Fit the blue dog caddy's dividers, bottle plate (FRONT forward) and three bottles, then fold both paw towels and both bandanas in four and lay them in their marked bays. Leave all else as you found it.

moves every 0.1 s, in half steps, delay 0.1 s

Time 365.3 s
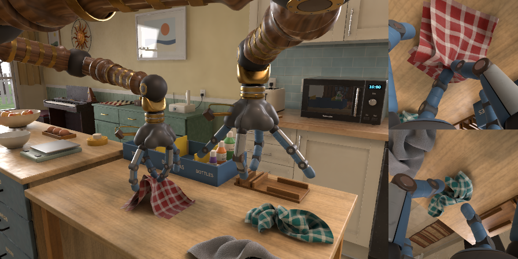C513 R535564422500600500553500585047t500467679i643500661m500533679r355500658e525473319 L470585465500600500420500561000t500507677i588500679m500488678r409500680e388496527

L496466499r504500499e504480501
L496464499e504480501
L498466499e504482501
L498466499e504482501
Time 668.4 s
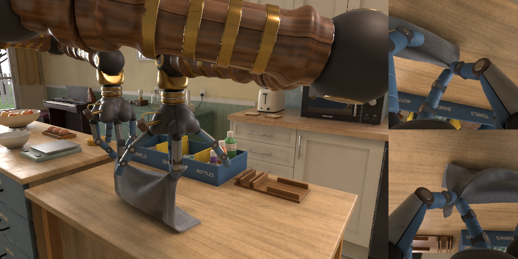C513 R486569422500600500482500598002t500495675i638500662m501516678r361500661e546498338 L438568460500600500410499456001t500505676i575500679m499485678r361500661e367477533

R481524478 L481524476500496500500
R482520481 L483522479500496500500
R487514486 L487514486
R492508492 L491508494
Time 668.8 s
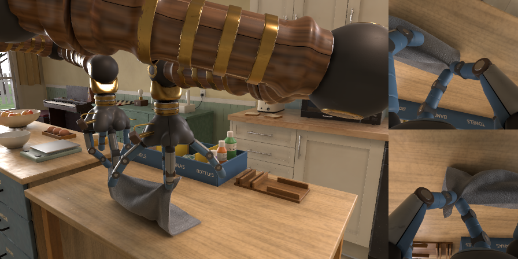C513 R483573419500600500482500598002t500495675i638500662m501516678r361500661e545501335 L435573456500600500411500454001t500505676i575500679m499485678r361500661e369482532

R495502495 L493504496
hold
hold
hold
R498500501 L499500502
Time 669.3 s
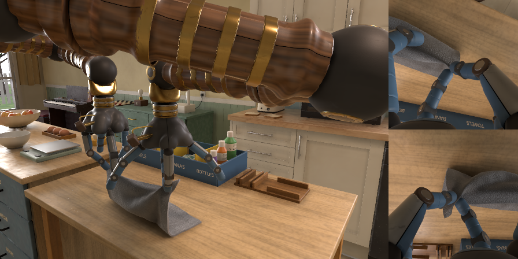C513 R483574418500600500482500598002t500495675i638500662m501516678r361500661e545502335 L435574455499600500411499454001t500505676i575500679m499485678r361500661e369482532

R499502504 L503502505500498500500
R503506505500504500500 L505504512500496500500e498500499
R504508507 L510508517501496498500e493498502
R506510508500506500500 L513510520501496498500
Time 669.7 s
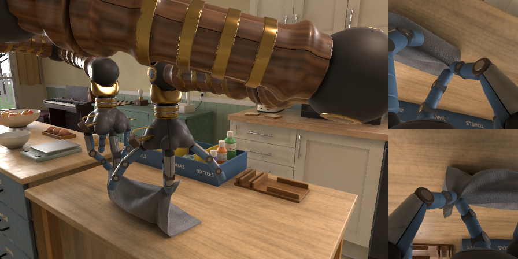C513 R484575419500600500484500599002t500495675i638500662m501516678r361500661e545503335 L437575458500600500412500452001t500505676i575500679m499485678r361500661e368482532

R508512510501506498500 L515510523500494500500
R510514511501506498500 L515512523500494500500
R509514513500506500500 L514512524501494498500
R509514513500508500500 L514512524
